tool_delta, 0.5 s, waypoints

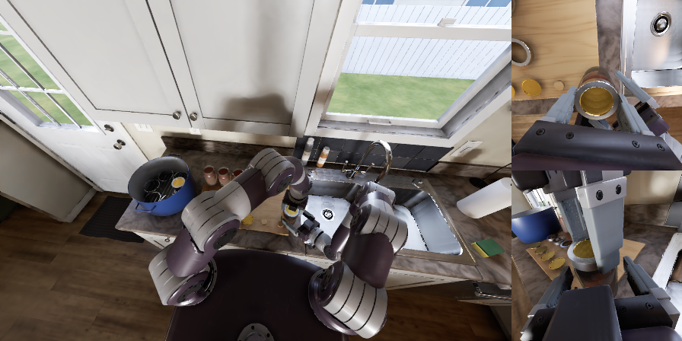R 177 783 344, -59 25 77, 79 0 61, 94. L 168 742 355, 0 100 1, 93 0 -38, 70. Base. Camera 899, 0 78 62, 100 0 0

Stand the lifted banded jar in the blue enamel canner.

R500499500501500500500 L511459464501500489480 B500500500
